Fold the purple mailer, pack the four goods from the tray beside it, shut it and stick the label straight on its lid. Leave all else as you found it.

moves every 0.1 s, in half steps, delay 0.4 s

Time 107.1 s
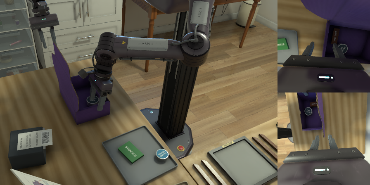C539 R416652505521593469413504451031e437576591 L471685453481597488446500584072e556607442

L566506424500492500500
L565506426500490500500
L561506429500490500500
L555506438500494500500
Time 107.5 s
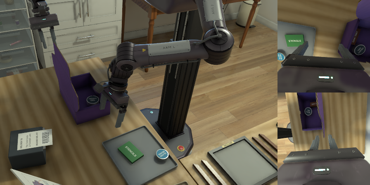C539 R415652505521593469413504451031e437576591 L486687436482597487440500580107e571601439

L544504453500496500500
L526500475498496500500
L509498494
hold
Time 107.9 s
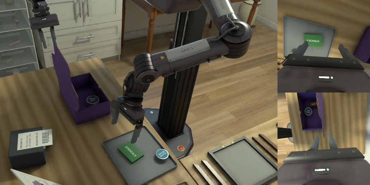C539 R416651505521593469413504451031e437576591 L500689419483597486435500576107e582593438

hold
L500522502500500500497
L500548500
L502554500500500498500e476528503
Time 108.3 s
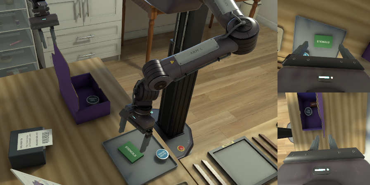C539 R416652505521593469413504451031e437576591 L507690412483597485433500574107e585590438

L502546502500500498497
L500534502
L503526504
L502514502
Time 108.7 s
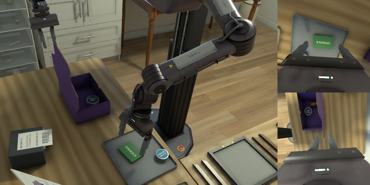C539 R415652505521593469413504451031e437576591 L506695412483597485433500574105e584593438

hold
hold
L500496502500500500497
hold
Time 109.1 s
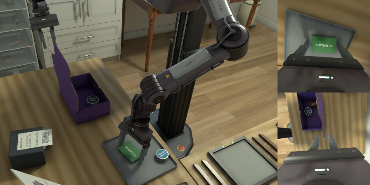C539 R415652505521593469413504451031e437576591 L506704412484598485433500574102e581597439

hold
hold
L501498504498500500497
hold
L502498502500500500497
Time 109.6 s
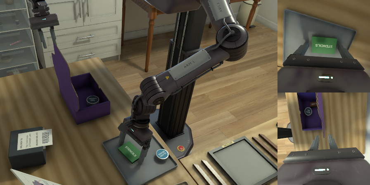C539 R415652505521593469413504451031e437576591 L506704411484598485433500574100e580598439

hold
L500498502500500500497
hold
L501498504500500500497
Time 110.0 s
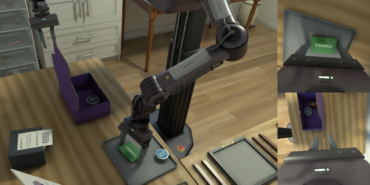C539 R416652505521593469413504451031e437576591 L506705412484598485433501574094e581598439

hold
L503496504500500500497
L502496502
L500498502500500500497
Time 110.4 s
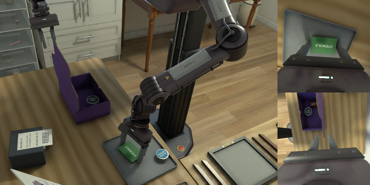C539 R415652505521593469413504451031e437576591 L506705411484598485433500574088e580598439

L500498502
hold
hold
L500464502
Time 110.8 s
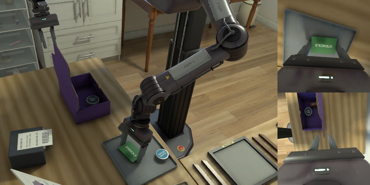C539 R416652505521593469413504451031e437576591 L507704412484598485433500574085e580598439

L500436502
L500450502
hold
hold
L500498502
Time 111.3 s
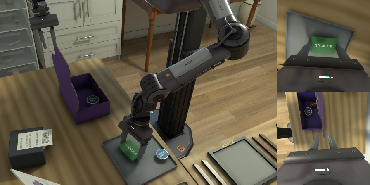C539 R415652505521593469413504451031e437576591 L506699411484598485433500574084e581596438

L497496507
L479488527498502500500
L457478551500504500500
L440472567500506500500
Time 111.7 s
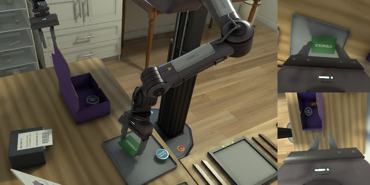C539 R415652505521593469413504451031e437576591 L506696411484598485433500574084e583593438

L433470572500506500500
L434470576500506500500
L434468576500506500500
L432472577500506500500e434526505
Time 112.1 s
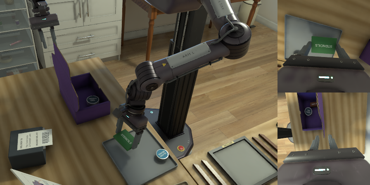C539 R416651505521593469413504451031e437576591 L498692421483598486435500576084e579596438

L432476577500508500500
L434484578500508500500
L435492582500506500500
L435496584500506500500
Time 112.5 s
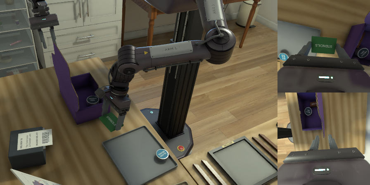C539 R416652505521593469413504451031e437576591 L482686437483598487439500579084e567602439

L437496582500506500500
L435496584500506500500e414502529
L435496584500506500500e412494532
L434496580498506500500e416502541
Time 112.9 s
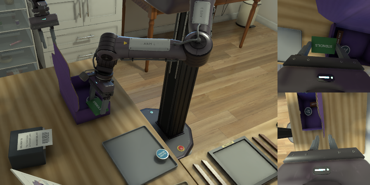C539 R415652505521593469413504451031e437576591 L467684455482598488443500582084e551609443

L438502579500508500500e422508550
L443518570500506502500e435508552
L452540556500504502500
L472558532
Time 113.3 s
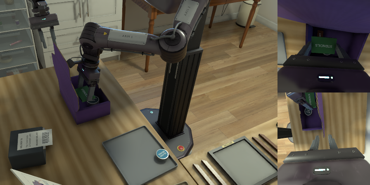C539 R415652505521593469413504451031e437576591 L454684470482598488447500585084e537609449

L489566508500502500500
L499558496
L501544496
L502532498
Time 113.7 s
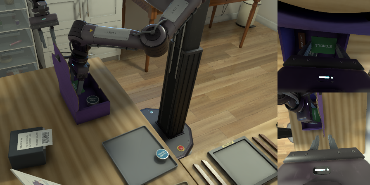C539 R415652505521593469413504451031e437576591 L441690485481598489450500587084e523611459

L500522498500500502509
L502512500
hold
hold
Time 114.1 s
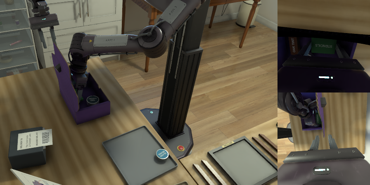C539 R415652505521593469413504451031e437576591 L440702484482598489451501587084e521615464

hold
hold
hold
hold
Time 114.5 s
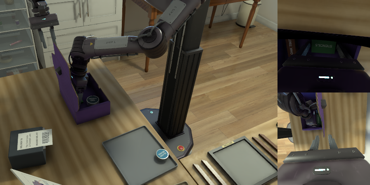C539 R415652505521593469413504451031e437576591 L440704484481598489451500587093e522615464

hold
L504498499
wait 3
L507478503
L511454506
L516434507
L523424504500500500497
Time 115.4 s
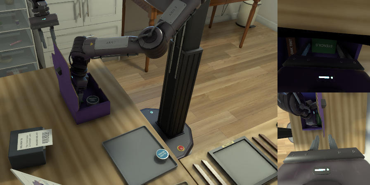C539 R415652505521593469413504451031e437576591 L440704484481598489451500587093e522615464

L538432478
L556452452
L566476432500500498497
L568494423
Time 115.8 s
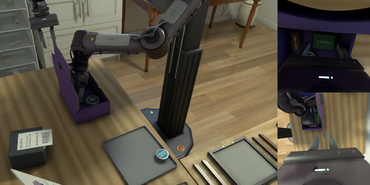C539 R415652505521593469413504451031e437576591 L442696485481597489451500587093e524614461

L568500423500500500497
L568500423
L569500425500500500497
L572500429
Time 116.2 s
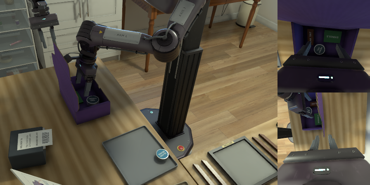C539 R415652505521593469413504451031e437576591 L453685476481597489451500587088e534612452

L577500434500500500497
L580502439
L583504443500500500497
L585504445
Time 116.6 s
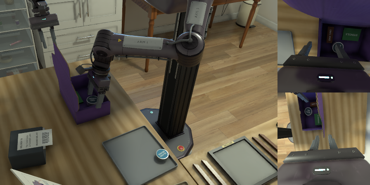C539 R415652505521593469413504451031e437576591 L468685458481597489451500587082e552608443

L585504445500498500497
L585504445
L585504445500500500497
L585504445
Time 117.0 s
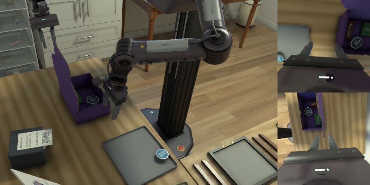C539 R416652505521593469413504451031e437576591 L486686444481598489451500587076e571600438

L585504446
L585504445
L583504445
L581504447
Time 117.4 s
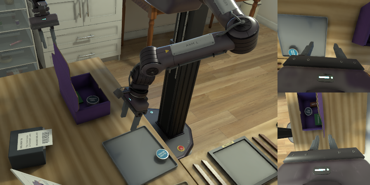C539 R416652505521593469413504451031e437576591 L507687429481598489450500587070e590585438

L572502453
L558500462
L533500481
hold
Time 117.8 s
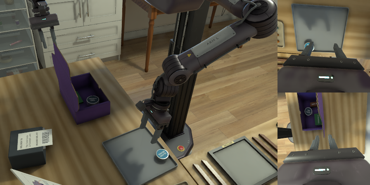C539 R416652505521593469413504451031e437576591 L524689418481598489451500587070e596575439

hold
hold
hold
hold
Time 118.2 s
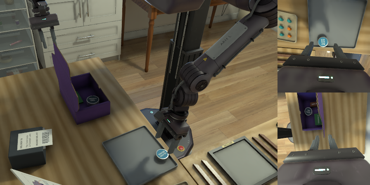C539 R416652505521593469413504451031e437576591 L536689410481598489450500587070e599569440

L501498504
hold
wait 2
L500524502498500500497
L500548502
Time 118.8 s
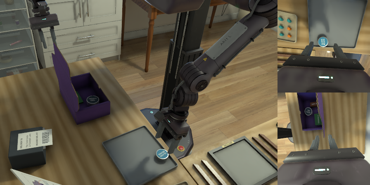C539 R416652505521593469413504451031e437576591 L536689410481598489450500587070e599569440

L500554502
L500546500
L500536502
L503526504500500500497
L503512504
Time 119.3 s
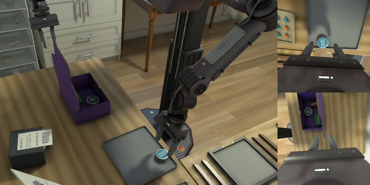C539 R416652505521593469413504451031e437576591 L536695410481597489450500587070e597573440

L500502502
L500498502
L500498502498500500497
hold
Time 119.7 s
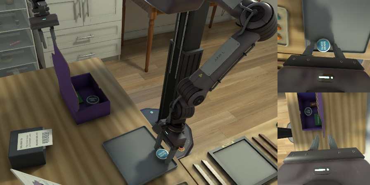C539 R415652505521593469413504451031e437576591 L536704410481598489450500587064e595580439

L501498504500500500497
hold
L500496502500500500497
hold
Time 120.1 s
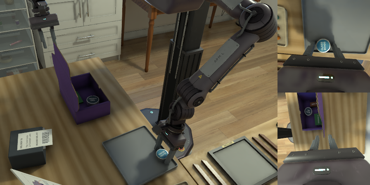C539 R416652505521593469413504451031e437576591 L536705410481597488450501587061e595580439

L502498502500500500497
hold
L500498502500500500497
hold
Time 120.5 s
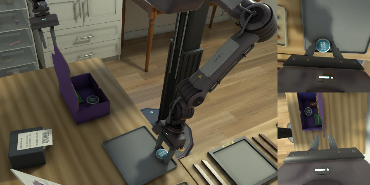C539 R416652505521593469413504451031e437576591 L536705410481597489450500587055e595580439

L500498502498500500497
L501498504
L501498504500500500497
hold
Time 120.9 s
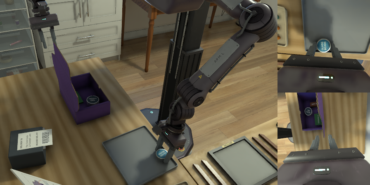C539 R416652505521593469413504451031e437576591 L536705410481598489450500587049e595580439

hold
hold
hold
hold
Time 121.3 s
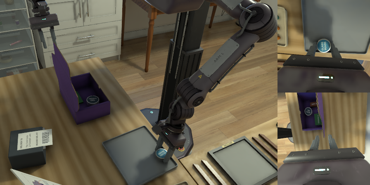C539 R416652505521593469413504451031e437576591 L536705410481597488450501587047e595580439

L502498500
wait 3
L500464502
L500434502
L500450502
L501484506
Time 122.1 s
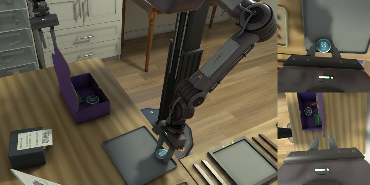C539 R416652505521593469413504451031e437576591 L536705409481597488450501587047e595580439

L501498504
hold
L495498505
L469490520
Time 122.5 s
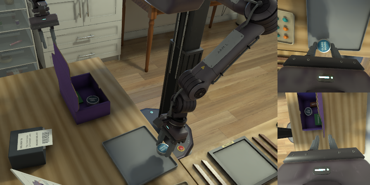C539 R416652505521593469413504451031e437576591 L536696409481597488450501587047e597573440

L440484536
L419480546
L413480554
L409480555e457548490
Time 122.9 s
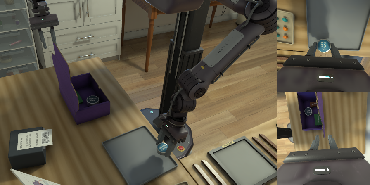C539 R416652505521593469413504451031e437576591 L535696409481597488450501587047e597574440

L408480553e449552492
L408478553e444556495
L411480556e436554496
L409478555e427554500
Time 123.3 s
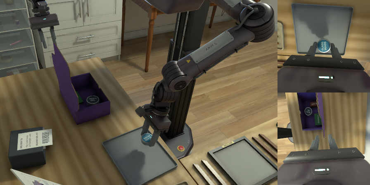C539 R415652505521593469413504451031e437576591 L519692419481597488450501587047e593581438

L411478554e422552505
L416482561e420546508
L423486572e419540512
L439490585
